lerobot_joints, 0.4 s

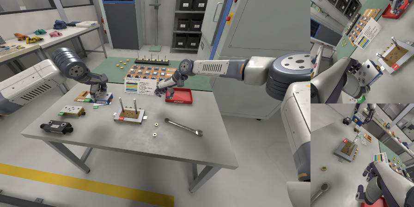R joints 104 27 -120 73 136 -42 -44, 645 -76 93, -1 0 -100, 36 93 0, 16, tips 17 25 107, 17 69 108, 6 44 74, -10 40 66, -22 39 60. L joints 83 52 -70 106 63 -86 30, 582 255 168, -5 23 -97, -96 26 12, 50, tips 16 -17 124, 21 -83 125, 4 -82 125, -12 -80 121, -27 -81 109. Torso joints 552. Base. Head -2 43. Camera 133 -3 529, 73 -3 -68, -4 -100 0
{"right_j1.pos": 104.2, "right_j2.pos": 26.6, "right_j3.pos": -119.7, "right_j4.pos": 73.0, "right_j5.pos": 135.9, "right_j6.pos": -42.2, "right_j7.pos": -43.7, "right_grip.pos": 17, "right_thumb_x.pos": 17.0, "right_thumb_y.pos": 25.0, "right_thumb_z.pos": 106.7, "right_index_x.pos": 17.0, "right_index_y.pos": 69.0, "right_index_z.pos": 107.8, "right_middle_x.pos": 6.0, "right_middle_y.pos": 43.6, "right_middle_z.pos": 74.1, "right_ring_x.pos": -10.0, "right_ring_y.pos": 40.4, "right_ring_z.pos": 66.2, "right_little_x.pos": -21.6, "right_little_y.pos": 38.8, "right_little_z.pos": 59.7, "left_j1.pos": 82.7, "left_j2.pos": 52.3, "left_j3.pos": -70.0, "left_j4.pos": 105.6, "left_j5.pos": 63.0, "left_j6.pos": -85.8, "left_j7.pos": 30.1, "left_grip.pos": 52, "left_thumb_x.pos": 15.8, "left_thumb_y.pos": -17.1, "left_thumb_z.pos": 124.3, "left_index_x.pos": 20.9, "left_index_y.pos": -83.0, "left_index_z.pos": 125.4, "left_middle_x.pos": 4.4, "left_middle_y.pos": -81.9, "left_middle_z.pos": 125.0, "left_ring_x.pos": -12.3, "left_ring_y.pos": -80.0, "left_ring_z.pos": 121.4, "left_little_x.pos": -27.1, "left_little_y.pos": -81.4, "left_little_z.pos": 109.0, "t1.pos": 551.9, "forward.pos": 0.0, "left.pos": 0.0, "turn_left.pos": 0.0, "pan.pos": -2.5, "tilt.pos": 42.9}

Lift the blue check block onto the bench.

{"right_j1.pos": 104.2, "right_j2.pos": 26.7, "right_j3.pos": -119.7, "right_j4.pos": 73.1, "right_j5.pos": 135.8, "right_j6.pos": -42.1, "right_j7.pos": -43.7, "right_grip.pos": 17, "right_thumb_x.pos": 16.9, "right_thumb_y.pos": 25.0, "right_thumb_z.pos": 105.9, "right_index_x.pos": 16.7, "right_index_y.pos": 69.2, "right_index_z.pos": 107.6, "right_middle_x.pos": 5.8, "right_middle_y.pos": 43.8, "right_middle_z.pos": 73.6, "right_ring_x.pos": -10.0, "right_ring_y.pos": 40.6, "right_ring_z.pos": 66.1, "right_little_x.pos": -21.4, "right_little_y.pos": 38.8, "right_little_z.pos": 59.7, "left_j1.pos": 74.3, "left_j2.pos": 60.5, "left_j3.pos": -70.6, "left_j4.pos": 106.1, "left_j5.pos": 60.2, "left_j6.pos": -75.6, "left_j7.pos": 25.6, "left_grip.pos": 37, "left_thumb_x.pos": 16.5, "left_thumb_y.pos": -51.1, "left_thumb_z.pos": 114.3, "left_index_x.pos": 20.5, "left_index_y.pos": -62.4, "left_index_z.pos": 122.4, "left_middle_x.pos": 4.7, "left_middle_y.pos": -72.7, "left_middle_z.pos": 123.0, "left_ring_x.pos": -12.4, "left_ring_y.pos": -74.7, "left_ring_z.pos": 120.8, "left_little_x.pos": -27.1, "left_little_y.pos": -81.5, "left_little_z.pos": 109.0, "t1.pos": 552.3, "forward.pos": -0.1, "left.pos": 0.0, "turn_left.pos": 0.0, "pan.pos": -2.5, "tilt.pos": 42.9}
